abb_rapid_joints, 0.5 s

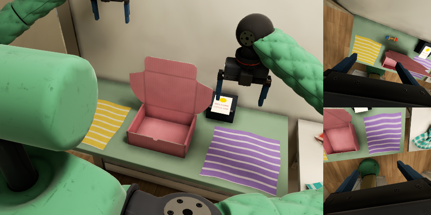R joints 72 65 -47 131 102 -115 65, 548 -333 1154, 0 0 -100, 0 -100 0, 110. L joints 91 33 -65 87 89 -115 55, 846 158 1222, 0 0 -100, 0 -100 0, 110. Torso joints 650. Base. Camera -139 -256 1689, 74 17 -66, 22 -98 0
T_ROB_R: MoveAbsJ [72.3,65.5,-46.6,130.6,102.3,-115.0,65.0], vmax, fine, tool0;
T_ROB_R: g_MoveTo 110.0;
T_ROB_L: MoveAbsJ [90.9,32.7,-64.9,87.4,89.2,-115.4,54.7], vmax, fine, tool0;
T_ROB_L: g_MoveTo 110.0;
Set_torso [649.7];
Set_base [0.0,0.0,0.0];

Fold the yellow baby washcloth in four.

T_ROB_L: MoveAbsJ [90.9,32.7,-64.9,87.4,89.3,-115.4,54.7], vmax, fine, tool0;
Set_base [-21.3,0.1,-1.3];
